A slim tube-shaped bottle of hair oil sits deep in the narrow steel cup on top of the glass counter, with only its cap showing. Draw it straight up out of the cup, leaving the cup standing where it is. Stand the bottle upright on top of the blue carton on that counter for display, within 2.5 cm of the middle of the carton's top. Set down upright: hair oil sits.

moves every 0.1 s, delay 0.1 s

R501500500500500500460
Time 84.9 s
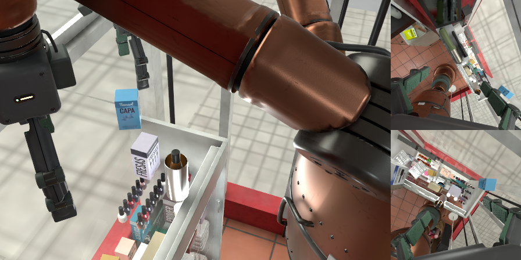C543 R464641453500600500460500591138e543568495 L457598337500600500459500591138e539560317

R504502497500500500460 L501500500
R509505492501500499460
R518512482501500498460
R528519473501500498460
R536526466501500497460
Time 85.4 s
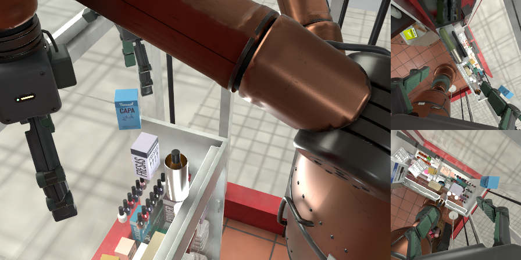C543 R468644449502600501460500591109e543568494 L457598338500600500460500591138e539560317

R539530464501500497460
R537537465501500497460
R533543469500500497461
R526546476500500497500e478514503
R518544483500500497500e474520505
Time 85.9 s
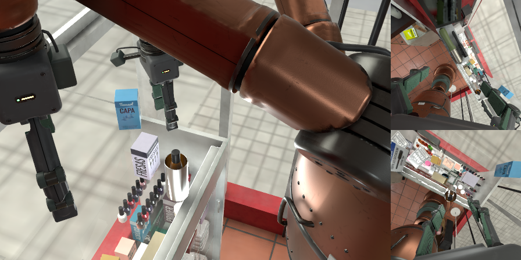C543 R484661434506600504460499591064e540568494 L457598337500600500460500591138e539560317

R510537490500500497500e475522506
R505527494e481520506
R502516498500500499500e489513504
Re496506502
R501501499500500500500
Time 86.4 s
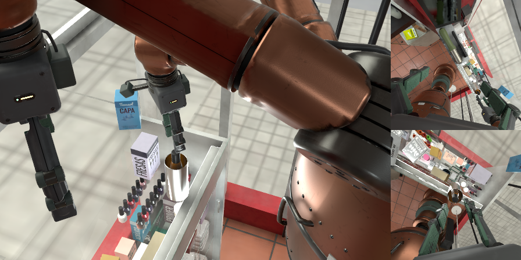C543 R488674431509599504460500591048e531577497 L457598338500600500460500591138e539560317

R500499499
hold
R500500500
R501503500
R501507499
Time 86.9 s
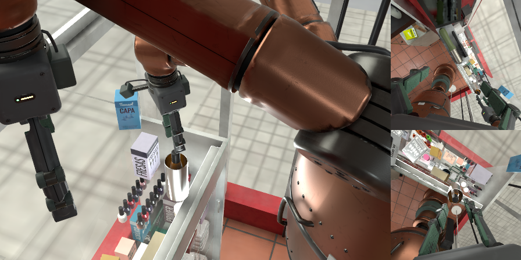C543 R488675431509599504460500591048e530578497 L457598337500600500459500591138e539560317

R500515499e493501497
R500522499e492490488
R500526499e491481480
R501524499e491481479
R500519498e491487484
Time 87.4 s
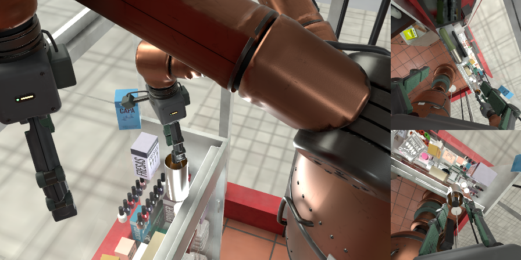C543 R488683430510599505460500592048e527576494 L457598338500600500459500591138e539560317

R500513499e494494491
R500508499e496499496
R500503500e499500499
hold
R501499500500500500460
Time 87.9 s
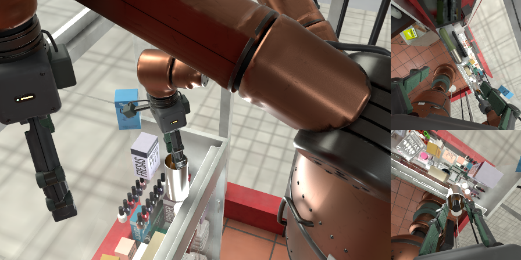C543 R488688430509599504460500591048e524573489 L457598338500600500460500591138e539560317

R501500500500500500460
R501500500500500500460
R500500500500500500460
R500499499500500500463
hold
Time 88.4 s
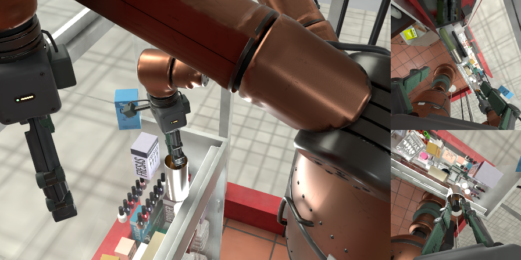C543 R488688430509599504460500591024e524573489 L457598337500600500459500591138e539560317

hold
hold
hold
hold
hold
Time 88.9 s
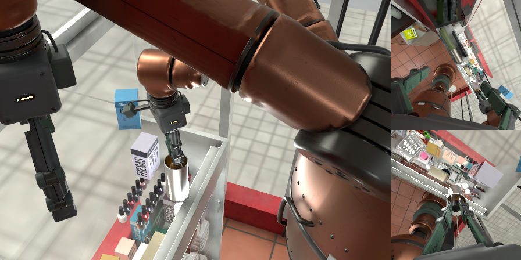C543 R488688430509599504460500591021e524573489 L457598337500600500459500591138e539560317

hold
hold
Re501496497
hold
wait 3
R501493500
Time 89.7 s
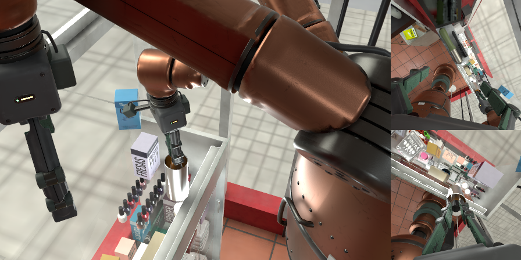C543 R488688430509599504460500591021e524572488 L457598337500600500459500591138e539560317

R501486500
R501473499
R501462500
R500450499
R500442500
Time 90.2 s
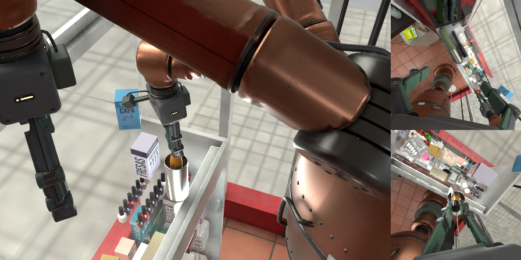C543 R488680430509600504460500591021e530569489 L457598337500600500459500591138e539560317

R500437500
R499438503e523496506
R492447515501499499500e518502510
R483459531500497499500e515504509
R474474546501495499500e512501506
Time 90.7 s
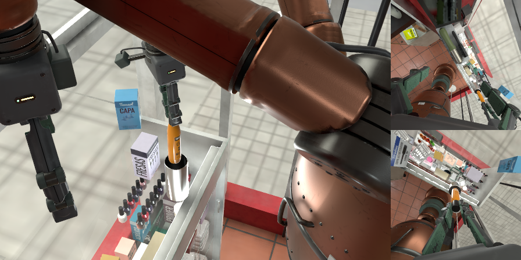C543 R487653431509600504459500591021e542564490 L457598337500600500459500591138e539560317

R470485553501494499500e508502505
R469493555502494500500 L500499499
R468497555501493500500
R468499556501493501500
R468500556501493501500
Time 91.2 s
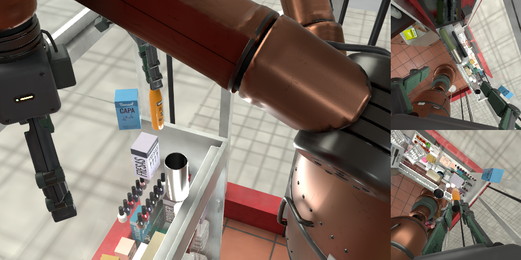C543 R474646454510599504451501587021e545566493 L457598337500600500459500591138e539560317

R468500557502493501500
R468500556502493500500
R468502556502493500500
R468505555501494501500
R471509552501493501500
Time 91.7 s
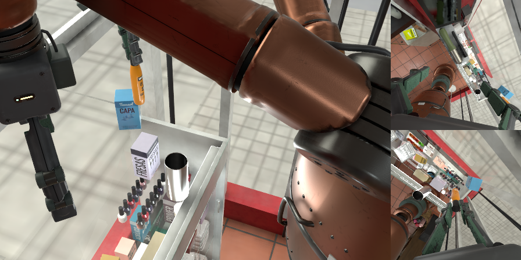C543 R459646479509599505442501581021e540572497 L457598337500600500460500591138e539560317

R474513547502493501500
R480517537502493500500
R485520527502494500500
R491518515501494501500
R496515507501496501500
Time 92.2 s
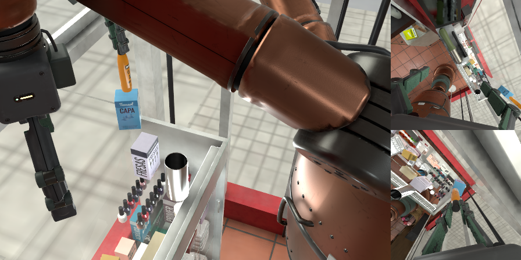C543 R448652499509599506434501575021e532582500 L457598338500600500460500591138e539560317

R500507503501497501500
hold
hold
R500500499
hold
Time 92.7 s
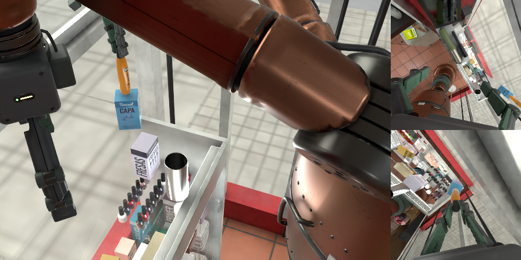C543 R447656501507599507430500572021e531583500 L457598337500600500459500591138e539560317

hold
R501501500
R501503500
R501505499
R500505499
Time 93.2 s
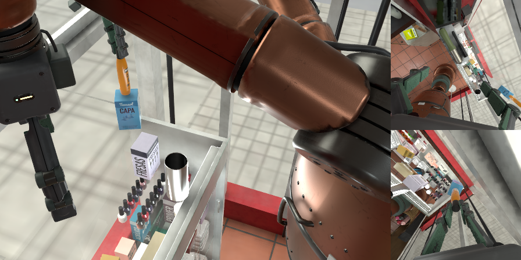C543 R447657501507599507431500572021e531583500 L457598337500600500459500591138e539560317

R500505499
R500505500
R501505499
R501504499
R501499499
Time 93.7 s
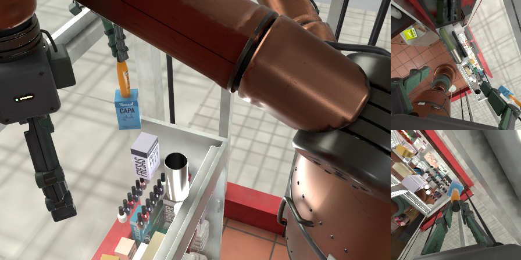C543 R447659501507599507431500572021e531583501 L457598337500600500460500591138e539560317

hold
hold
hold
hold
hold
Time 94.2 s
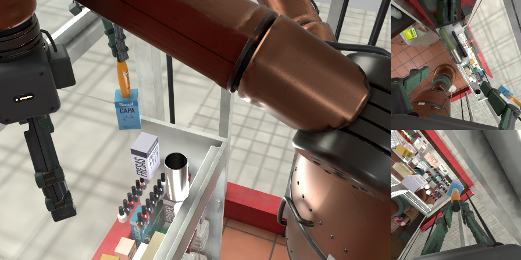C543 R447659501507599507431500572021e531583500 L457598337500600500459500591138e539560317

R500499500500500500524
hold
hold
R501500499
hold
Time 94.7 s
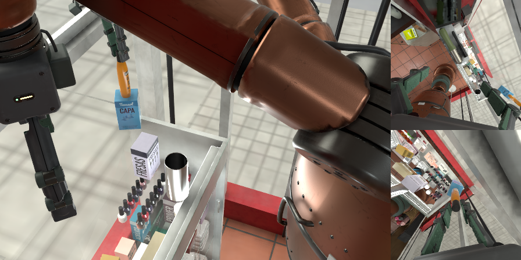C543 R447659501507599507431500572032e531583501 L457598337500600500459500591138e539560317

hold
R501498500500500500535
R501495500
R500489500
R500481499
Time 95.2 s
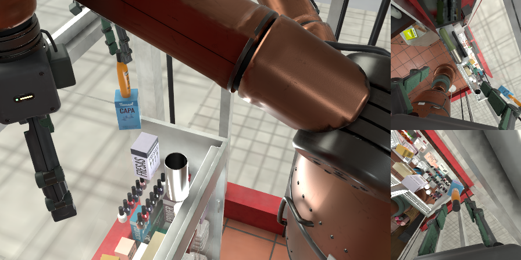C543 R447659501507599507431500572052e531583500 L457598337500600500460500591138e539560317

R500473499
R501465499
R501461500
R501462500
R501467500
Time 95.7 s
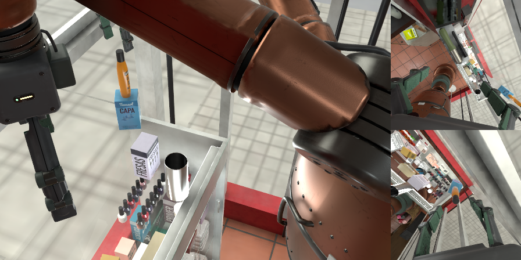C543 R447646501507599507430500572080e532582500 L457598337500600500459500591138e539560317

R500477500
R500486499
R500494499
R501497499
hold
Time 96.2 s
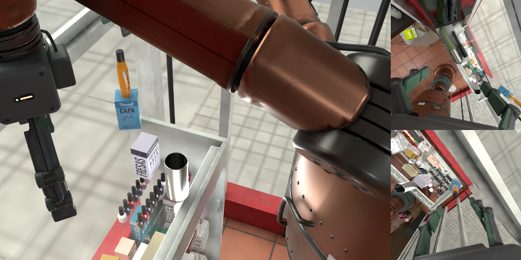C543 R447636501507599507431500572080e531584501 L457598337500600500460500591138e539560317

hold
hold
hold
hold
hold
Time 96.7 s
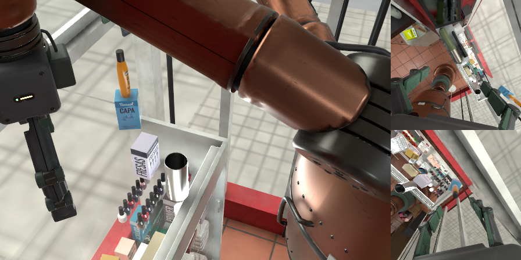C543 R447636501507599507431500572080e531584501 L457598337500600500459500591138e539560317

hold
hold
hold
hold
hold
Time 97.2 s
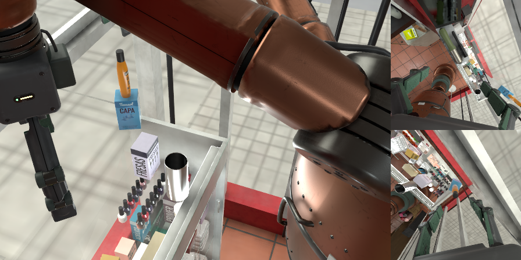C543 R447636501507599507431500572080e531584501 L457598337500600500459500591138e539560317

done
